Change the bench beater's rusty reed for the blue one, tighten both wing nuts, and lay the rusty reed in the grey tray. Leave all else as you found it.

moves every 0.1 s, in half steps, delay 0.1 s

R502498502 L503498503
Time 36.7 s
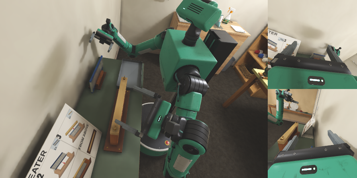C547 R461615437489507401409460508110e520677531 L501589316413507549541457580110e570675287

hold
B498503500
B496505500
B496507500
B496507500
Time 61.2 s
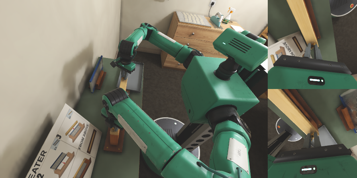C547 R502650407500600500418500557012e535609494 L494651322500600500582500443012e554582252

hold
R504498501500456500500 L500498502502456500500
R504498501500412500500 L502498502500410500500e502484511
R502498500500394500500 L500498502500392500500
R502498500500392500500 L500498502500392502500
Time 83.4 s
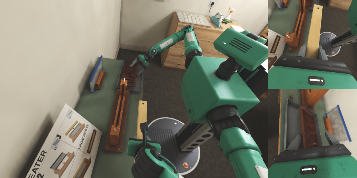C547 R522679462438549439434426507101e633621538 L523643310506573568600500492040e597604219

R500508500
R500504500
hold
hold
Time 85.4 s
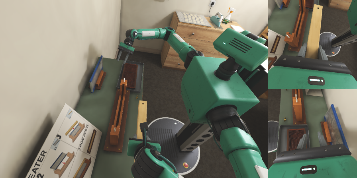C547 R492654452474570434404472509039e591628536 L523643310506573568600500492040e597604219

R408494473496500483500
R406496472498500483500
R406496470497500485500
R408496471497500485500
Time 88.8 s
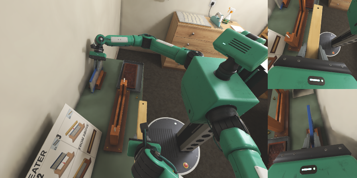C547 R451667437494572431400500509012e543634505 L523643310506573568600500492040e597605219

hold
R502484500
R502470500
R502450500
R504434501
R507418497
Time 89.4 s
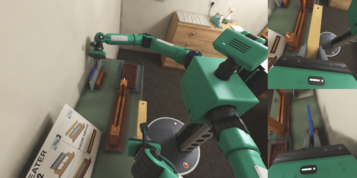C547 R451662437494572431400500509012e543632505 L523643310506573568600500492040e597605219

R509408488e493456494
R521412470
R531420452
R541430437498500500500
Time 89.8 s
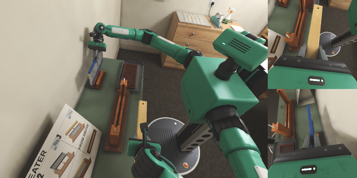C547 R452646436493572431400500509012e542624505 L523643310506573568600500492040e597605219

R545434430
R545438428
R545440426
R548446425
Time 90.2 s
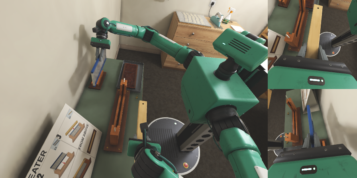C547 R462630420493572431400500509012e542619504 L523643310506573568600500492040e597605219

R548452423
R551460421
R552466417e485472476
R554474416
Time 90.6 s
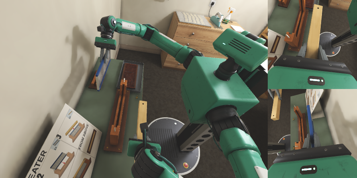C547 R471621405493572431400500509012e540614501 L523643310506573568600500492040e597605219

R556480416500498500500
R554490416
R554496414
R554498414500498500500
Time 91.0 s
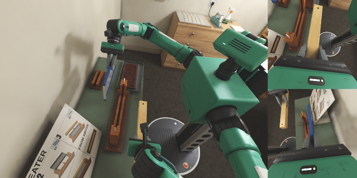C547 R483617384494572431400500509012e537609495 L523643310506573568600500492040e597605219

R554500416
R550506425e480482461
R543516438
R529532462
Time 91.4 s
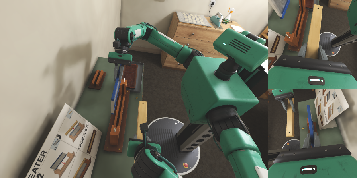C547 R495618365494572431400500508012e532605487 L523643310506573568600500492040e597604219

R517544481
R505540495
R503530503
R503514505
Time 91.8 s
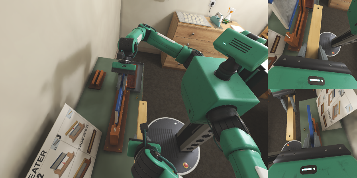C547 R499627359494572431400500508012e530607484 L523643310506573568600500492040e597604219

R503502503
hold
hold
hold
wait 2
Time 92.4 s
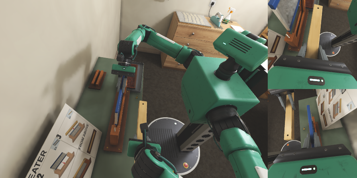C547 R499629359494572431400500508012e530609485 L523643310506573568600500492040e597604219

R503494505
hold
R503496503
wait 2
R502498502
R502502502502498500500
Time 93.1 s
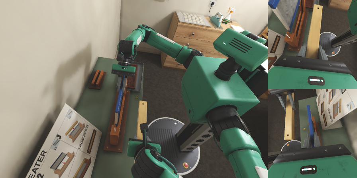C547 R499629360494572431400500508012e530609485 L523643310506573568600500492040e597604219

R502504500
R502504500502500498500
R502506502502500498500
R502508502
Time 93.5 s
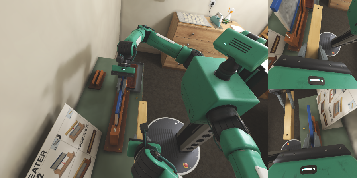C547 R498630359495573432400500507012e530609484 L523643310506573568600500492040e597604219

R502508500502500500500
R502506498
R503502495
R503500495
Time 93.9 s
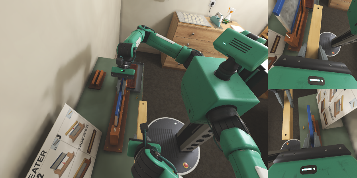C547 R498632359495574433400500507012e529609483 L523643310506573568600500492040e597604219

R502500498498500500500
R503502505496500499500
R503504507494500501500
R502504509
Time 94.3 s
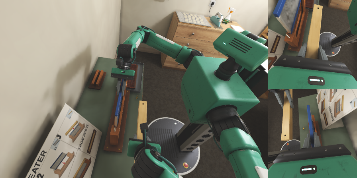C547 R498633358495573432400501508012e529610483 L523643310506573568600500492040e597604219

R503502507
hold
hold
hold
R503508503
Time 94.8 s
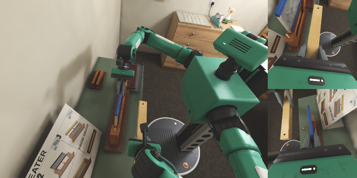C547 R498634359495572431400500507012e530612484 L523643310506573568600500492040e597604219

R503522503
R503538503
R502548502
R502554502e501524506
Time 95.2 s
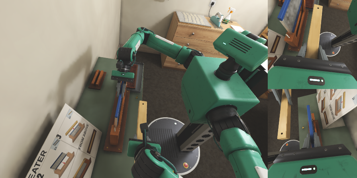C547 R498640359495572431400500507012e530614485 L523643310506573568600500492040e597604219

R503554503
R503552503
R501550504
R501542504
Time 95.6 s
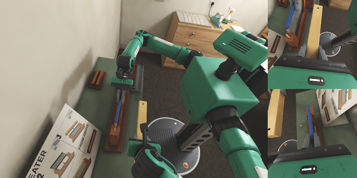C547 R498652359495572431400500507012e530620486 L523643310506573568600500492040e597605219

R502530502
R503522503
R503516503
hold
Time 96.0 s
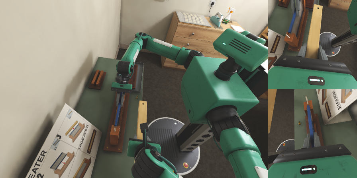C547 R498660359495572431400500507012e530624486 L523643310506573568600500492040e597605219

R502502502
hold
hold
R502500502500500500527
